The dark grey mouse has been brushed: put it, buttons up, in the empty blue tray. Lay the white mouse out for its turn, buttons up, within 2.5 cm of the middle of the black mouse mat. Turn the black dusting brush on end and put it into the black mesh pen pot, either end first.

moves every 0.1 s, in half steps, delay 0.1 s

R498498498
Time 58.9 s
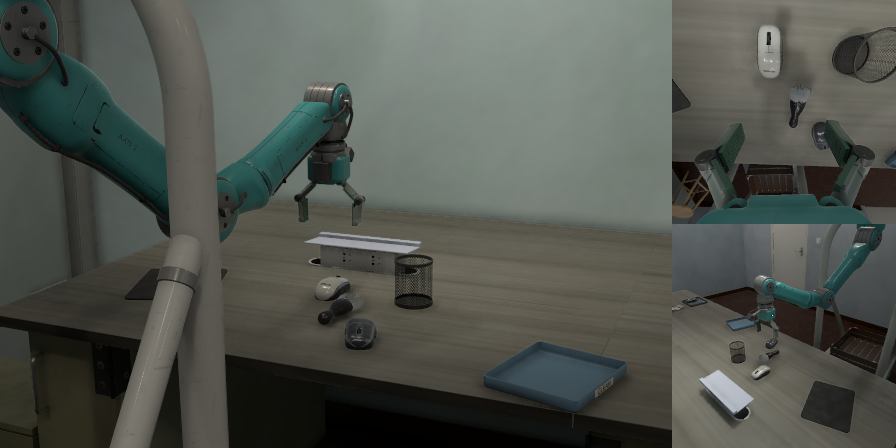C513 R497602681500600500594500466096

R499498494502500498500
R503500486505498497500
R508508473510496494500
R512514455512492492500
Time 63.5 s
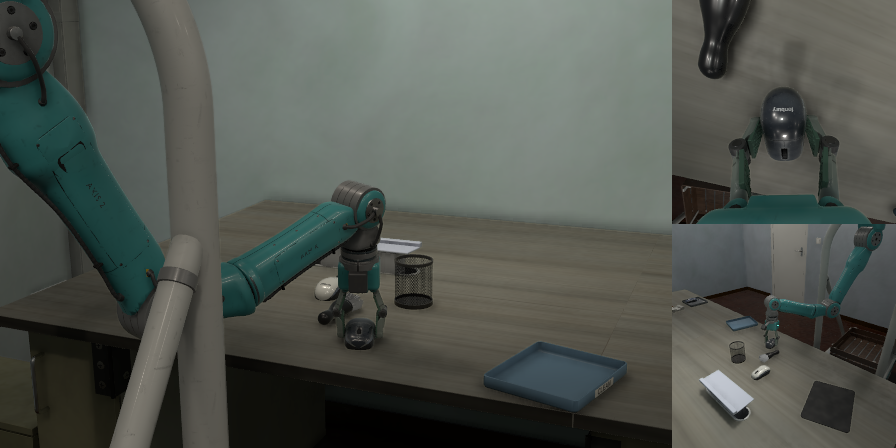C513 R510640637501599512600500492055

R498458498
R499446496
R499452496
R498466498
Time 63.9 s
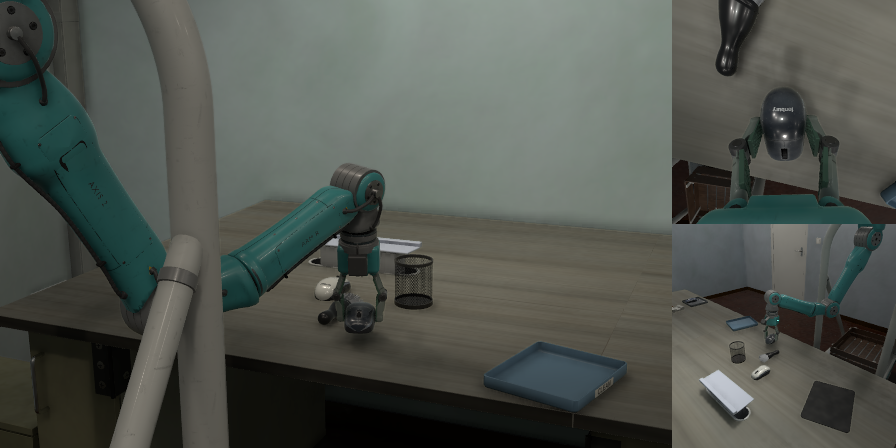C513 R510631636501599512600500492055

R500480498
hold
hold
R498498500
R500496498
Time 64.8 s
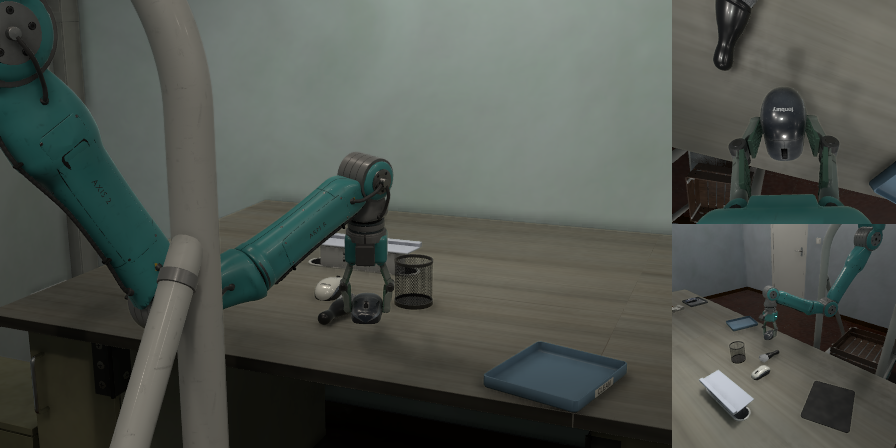C513 R515627634501599512600500492055

R581486448
R588486443
R590490442
R592492442
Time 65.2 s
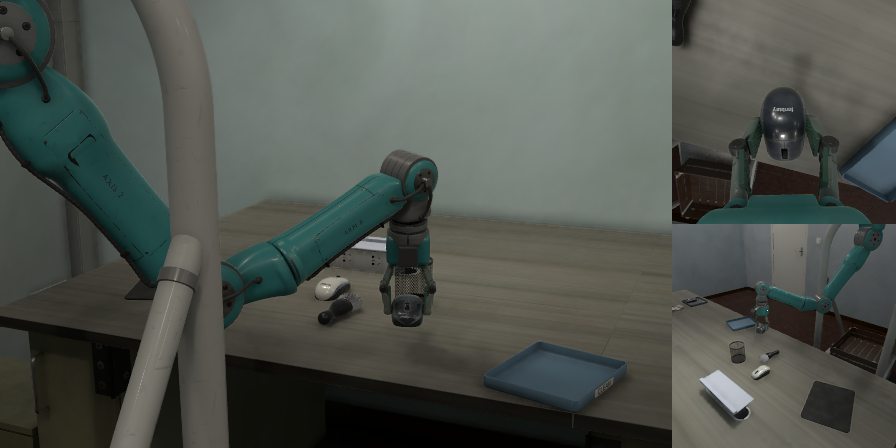C513 R533625622500599512600501492055

R592494442
R590496442
R590498444
R592500444
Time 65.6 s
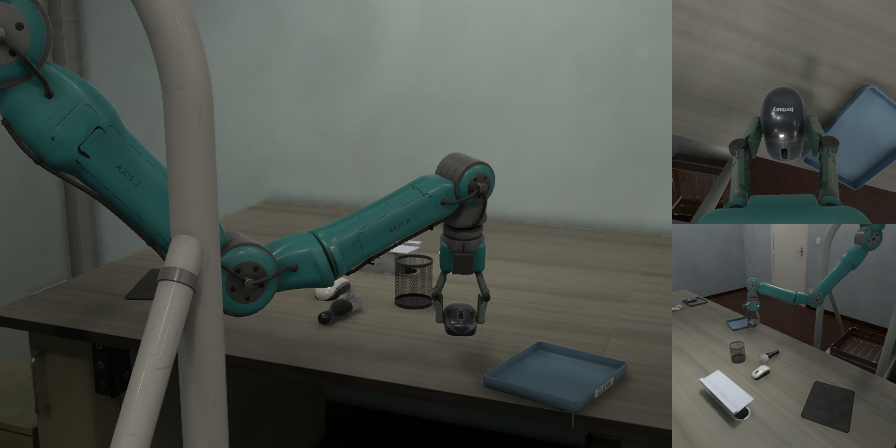C513 R554625610500599512600501492055

R592504442
R590506444
R583512446
R576522451
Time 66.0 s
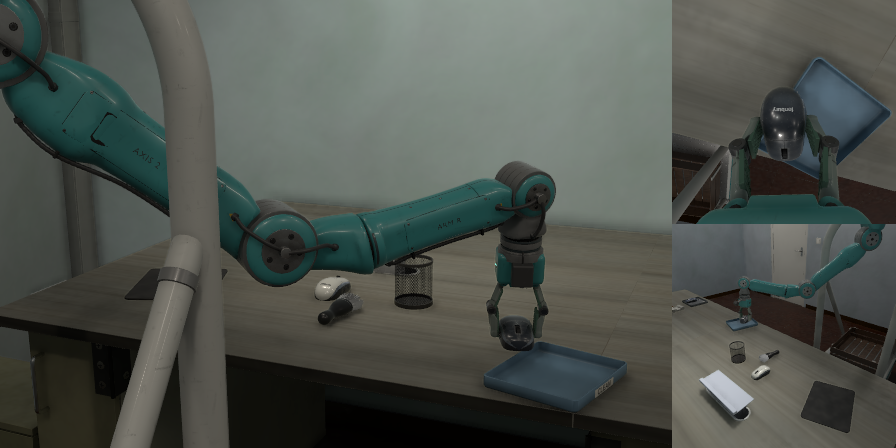C513 R574627597500599512600501492055

R559532464
R540538476
R519538488
R503530497
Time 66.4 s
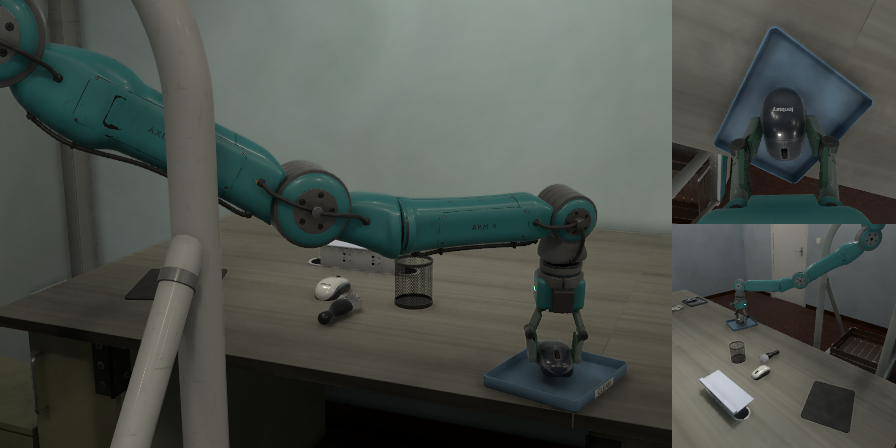C513 R586635590500599512600501492055

R498520502
R498510500500500500527
R498500500
hold
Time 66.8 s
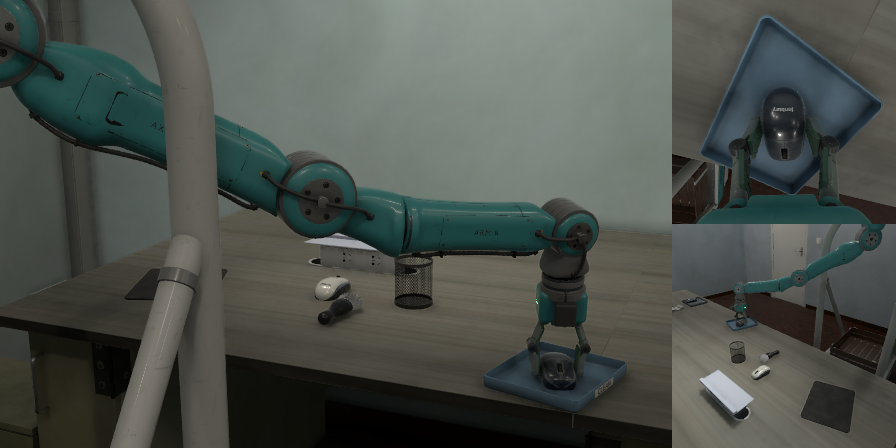C513 R587639590501599512600500492055

hold
hold
hold
hold
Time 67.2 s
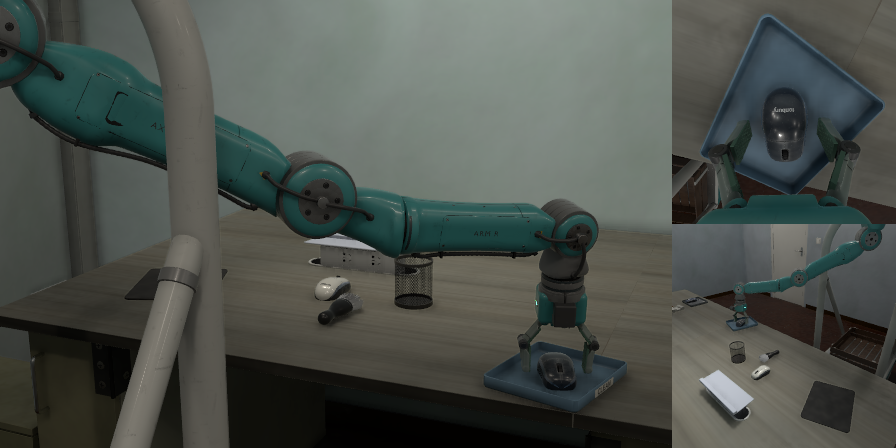C513 R587639590501599512600500492082

hold
R498494500
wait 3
R496486499
R496472499
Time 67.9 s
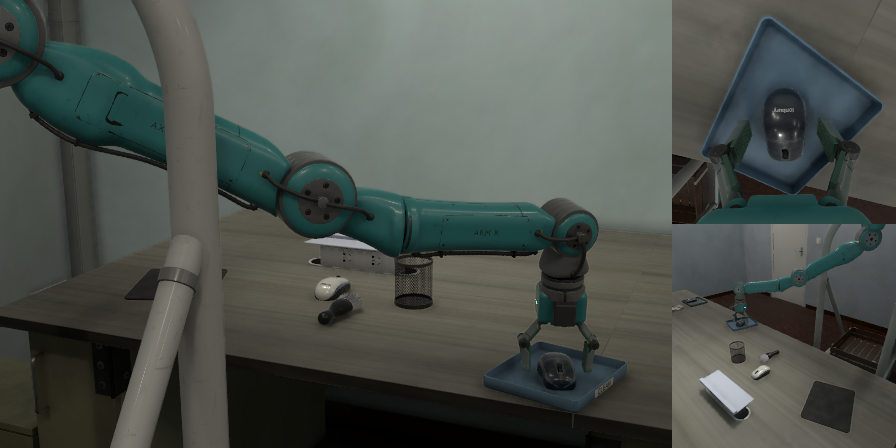C513 R587639590501599512600500492082

R492454507
R484440517500502500500
R473432531500504500500
R462430543500506500500
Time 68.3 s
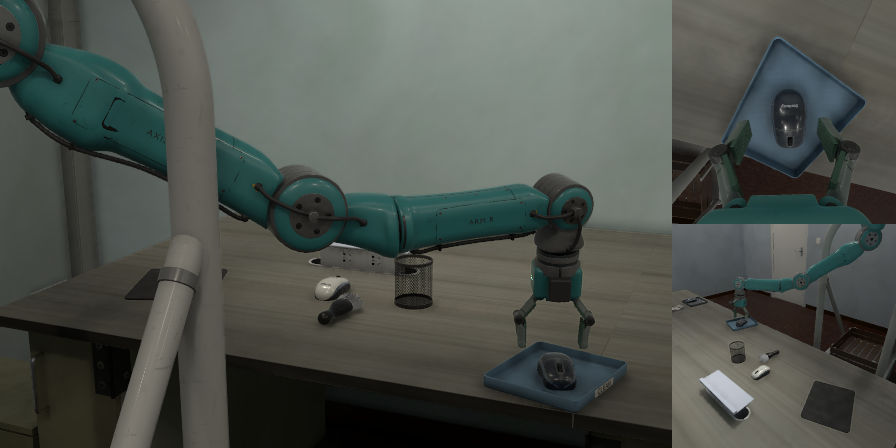C513 R584628593501599512600500491082

R451436555500506500500
R443446565500506500514
R439456573500506500500
R437464576500506502500
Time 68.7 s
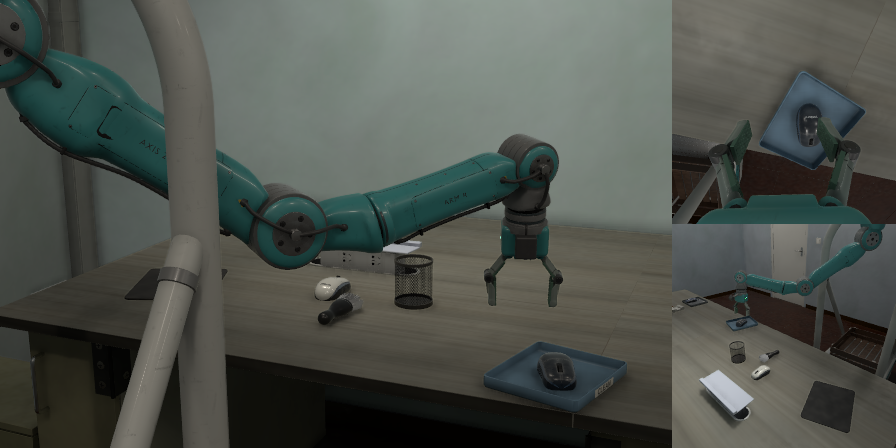C513 R574615606502599512599499486082

R434474578502506502500
R434476578502506500500
R434482580500506500500
R434484580500506502500
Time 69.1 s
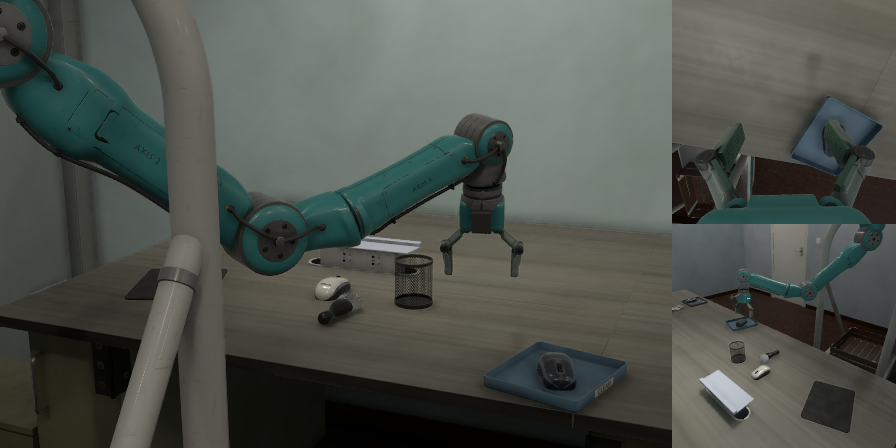C513 R559610623503599512598499482096

R434488580502506502500
R434490580502506500500
R434494580500506500500
R434496578500508500500
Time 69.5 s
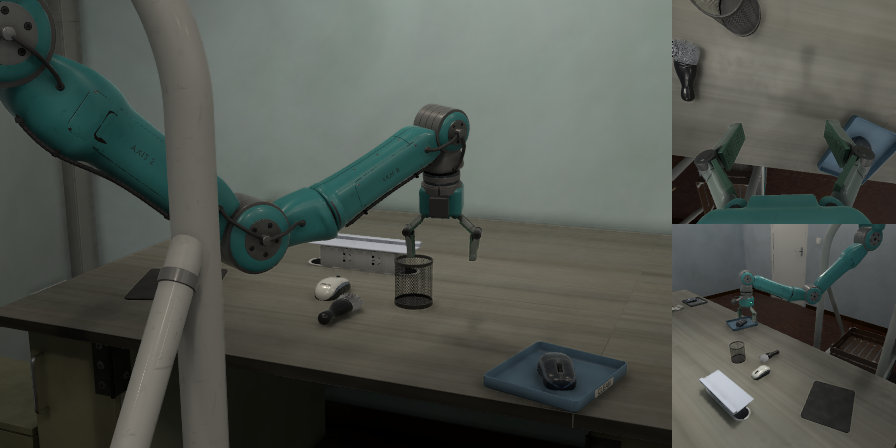C513 R545608642503599512597500477096

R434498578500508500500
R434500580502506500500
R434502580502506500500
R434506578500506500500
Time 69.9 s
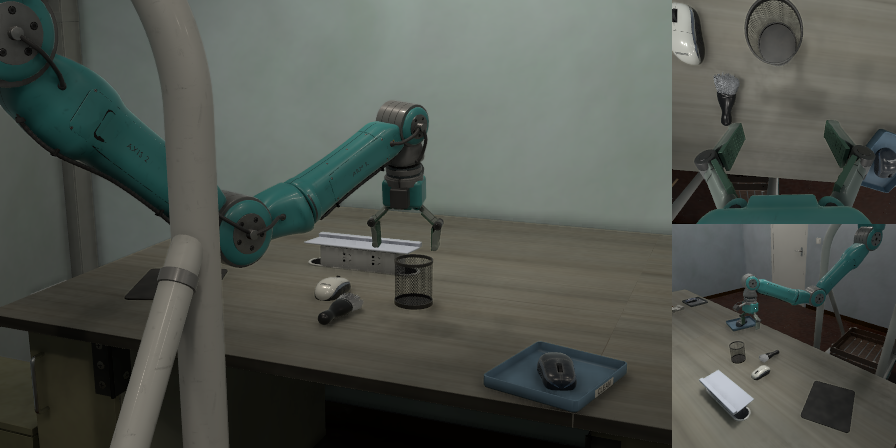C513 R530608659504599512596500471096

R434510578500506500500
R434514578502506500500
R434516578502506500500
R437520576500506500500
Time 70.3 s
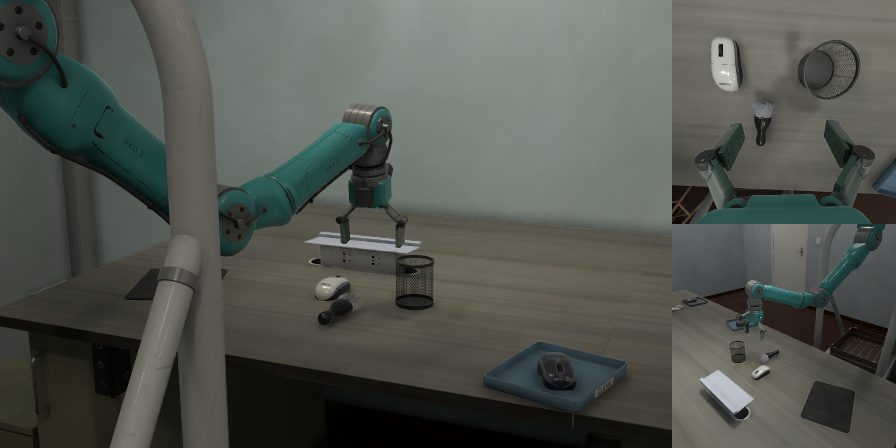C513 R516612677504599511594500467096

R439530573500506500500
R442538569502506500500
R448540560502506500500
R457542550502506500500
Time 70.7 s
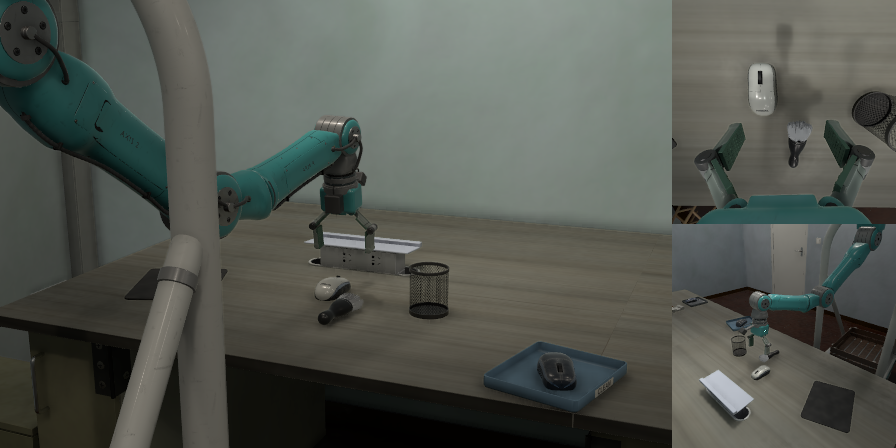C513 R502619694505599511593500462096

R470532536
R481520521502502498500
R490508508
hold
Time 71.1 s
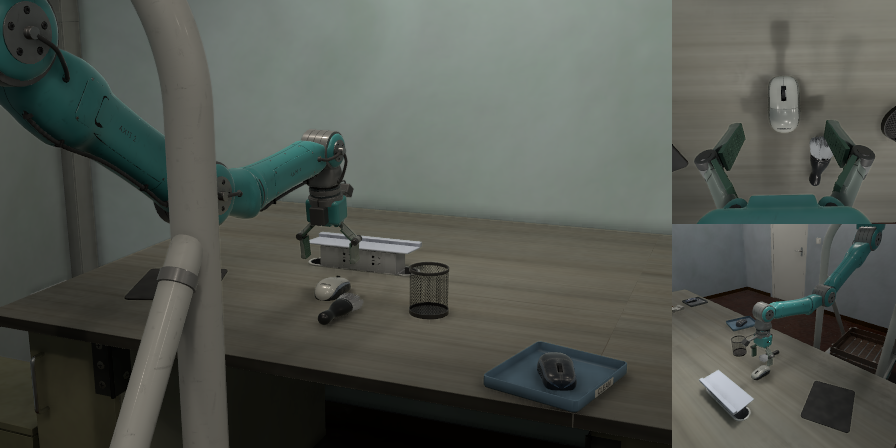C513 R496626701505599511592500460096

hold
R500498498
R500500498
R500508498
